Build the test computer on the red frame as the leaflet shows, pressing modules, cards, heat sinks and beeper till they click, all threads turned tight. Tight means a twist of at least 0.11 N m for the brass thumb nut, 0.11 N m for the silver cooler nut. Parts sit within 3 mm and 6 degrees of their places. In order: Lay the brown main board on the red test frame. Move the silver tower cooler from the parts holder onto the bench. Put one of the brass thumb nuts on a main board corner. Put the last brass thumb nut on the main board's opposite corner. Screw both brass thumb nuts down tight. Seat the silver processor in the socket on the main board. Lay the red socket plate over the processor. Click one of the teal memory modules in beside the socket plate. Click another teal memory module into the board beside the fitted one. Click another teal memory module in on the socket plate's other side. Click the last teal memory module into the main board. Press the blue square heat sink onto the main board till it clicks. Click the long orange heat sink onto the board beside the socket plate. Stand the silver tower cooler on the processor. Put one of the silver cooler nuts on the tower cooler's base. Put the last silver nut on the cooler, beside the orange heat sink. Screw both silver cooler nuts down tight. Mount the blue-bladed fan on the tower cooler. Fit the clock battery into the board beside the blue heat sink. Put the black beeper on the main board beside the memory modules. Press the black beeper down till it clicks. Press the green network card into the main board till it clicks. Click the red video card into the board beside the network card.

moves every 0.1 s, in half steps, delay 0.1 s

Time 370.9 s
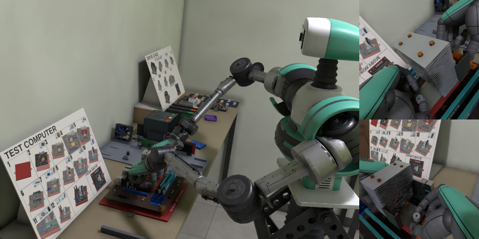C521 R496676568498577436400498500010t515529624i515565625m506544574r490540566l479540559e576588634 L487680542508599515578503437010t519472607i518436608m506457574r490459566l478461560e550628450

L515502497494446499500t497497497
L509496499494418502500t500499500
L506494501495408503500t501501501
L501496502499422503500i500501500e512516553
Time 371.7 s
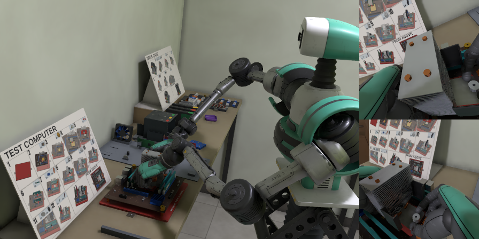C521 R495676568498577436400498500011t515529624i515565625m506544574r490540566l479540559e575587634 L488680541496599513600504502009t517471607i518436608m506457575r490459566l478461560e554634459

hold
Lt500498500i500502500
Lt500495500i500505500
hold
Li501505500
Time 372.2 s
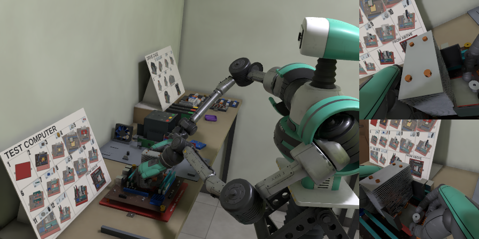C521 R495676568498577436400498500011t515528624i515565625m506544574r490540566l479540559e575587634 L488680541496599513600504502005t517467607i518439608m506457574r490459566l478461560e554634459

Lt500503500i500501500
Lt501494496i502508496m500500499r500500499l500500499
Lt502485491i503516490m501500497r500500497l501500497
Lt503478487i505521485
L503498501500504500500m500500497r500500497l501499497
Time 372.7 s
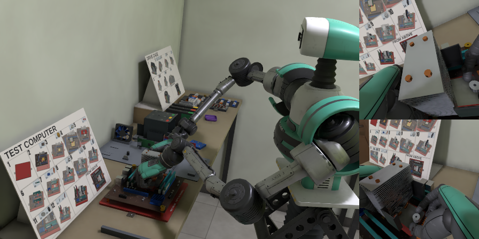C521 R495676568498577436400498500011t515528624i515565625m506544574r490540566l479540559e575587634 L488680541496599513600504502003t518467606i519441608m506457572r490459564l479461558e554634459

L501500502499532498500t503477486i504522485m500500497r500500497l501499497
L500500500499562498500m500500497
L500500500502578499500m500500497r500500497l500500498
L500502500502580499500
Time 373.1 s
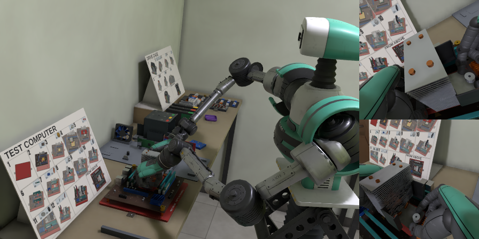C521 R495676568498577436400498500011t515528624i515565625m506544574r490540566l479540559e575587634 L488680541501599513596503472002t518466606i518440608m506457569r491459561l479460555e552632452

L501502502500570500500i506523483m500500497r499500497l500500498e479468476
L501500502500556500500
L501500502500534500500m500500497r500499498l500499498
hold
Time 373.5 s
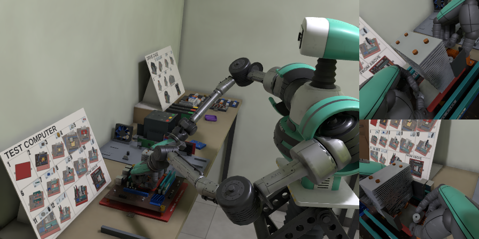C521 R495676568498577436400498500011t516528624i515565625m506544574r490540566l479540559e575587634 L488680541508599511572502430002t518466606i518440608m506457565r490459558l479460552e549626450

L503500501
Lm500499499r499499499l500499499
Lt502482489i504519488
L503500501500498500500t501493496i502508496r500499500
L503500501500490500500t500501500i500499500m500501501r501501501l500501501
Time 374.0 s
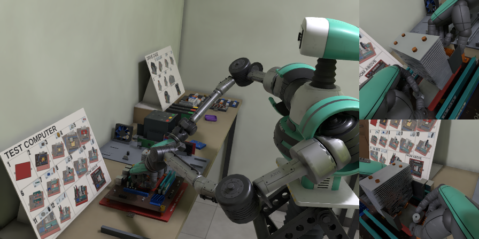C521 R495676568498577436400498500011t515528624i515565625m506544574r490540566l479540559e575587634 L487680541507599511572503431003t518466606i519440608m506456563r490458557l478459551e549626449

L504502499499462498500
L504502499499432498500t500502500i499498500
L503500501500416500500t500502501
L502498499499414503500t500502500
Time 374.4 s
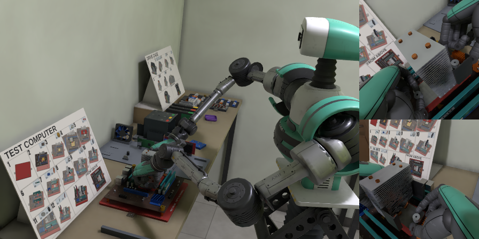C521 R495676568498577436400498500011t515528624i515565625m506544574r490540566l479540559e575587634 L488680542502599514596502472006t518468607i518437609m506457564r491459557l478460552e552631452

L500496500499430503500t500501500
L500498500499454503500t500500499i500500499
L500500500498476501500t500499500
hold
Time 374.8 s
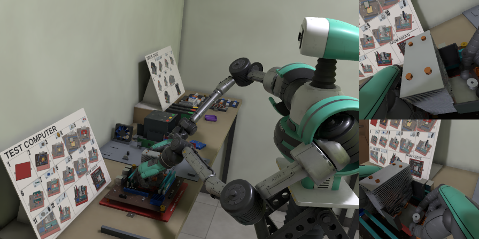C521 R495676568498577436400498500011t515528624i515565625m506544574r490540566l479540559e575587634 L488680542497599513600503501006t518468606i518437608m506457564r491459557l478460552e554634459

hold
hold
Lm500500503r500500502l501500502
Lt500501500m500500506r500502503l500500503
Lm500500506r499501505l500501503
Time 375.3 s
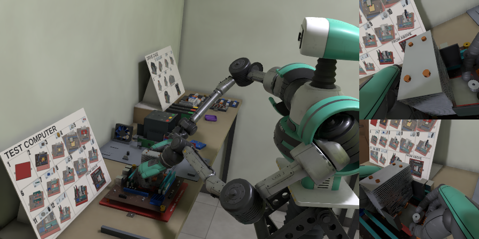C521 R495676568498577436400498500011t515528624i515565625m506544574r490540566l479540559e575587634 L488680542497599513600503501006t518468607i518437608m506457569r491460560l478460554e554634460

L499500498m500499506r499500504l501502503
Lr500500503l501502503
Lm500500502r500500502
Lm500500502r500500502l500500502
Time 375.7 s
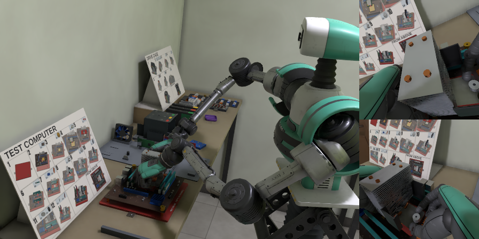C521 R495676568498577436400498500011t515528624i515565625m506544574r490540566l479540559e575587634 L488680542497599513600503501007t518469607i518437608m506457573r490460564l479462558e554634460

Lt500495500i501505500r500499502l500499502
Ll500499502
Lt500497500i501505500r500500501
Lt501494496i501507496m500500499l500499500
Lt502485490i503515490m500500497r500500497l500500498
Lt503477484i505521484l501500497
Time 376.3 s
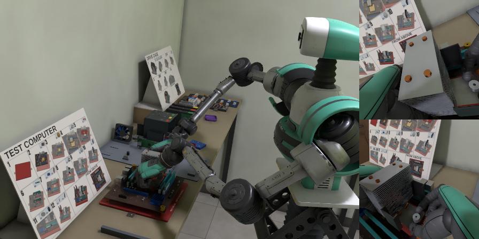C521 R495676568498577436400498500011t516528624i515565625m506544574r490540566l479540559e575587634 L488680541497599513600503501003t518466606i518440608m507457572r490460564l479461558e554634460

L500498500500514500500t503477485m500500497r500500497l501500497
L500498500500546500500t503476485i505522485m500500497r500500497e489486462
L498498501502572499500m500500497r500500497l500500498
L498498501502580499500i505522484m500500497r500500497l500500498
